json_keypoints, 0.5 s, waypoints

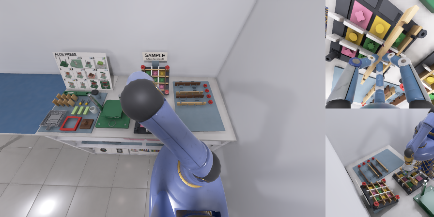R 424 240 95, 2 0 -100, 100 -1 2, 11, tips 0 -12 147, 12 7 147, -12 7 147. Base. Head 1 57. Camera 10 153 735, 54 1 -84, 2 -100 0
{"arm": {"points": [422.3, 239.6, 214.7, 408.9, 240.0, 94.5, 439.6, 239.8, 95.0], "thumb": [0.0, -11.7, 146.7], "index": [12.3, 7.0, 146.9], "middle": [-12.4, 6.8, 147.1]}, "base": [0.0, 0.0, 0.000], "head": [0.024, 0.994]}

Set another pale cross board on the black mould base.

{"arm": {"points": [427.3, 240.5, 209.2, 414.9, 238.9, 89.5, 434.9, 238.9, 89.1], "thumb": [0.0, 0.9, 140.4], "index": [6.9, -3.9, 142.0], "middle": [-6.9, -4.4, 142.1]}, "base": [0.1, -0.1, 0.000]}
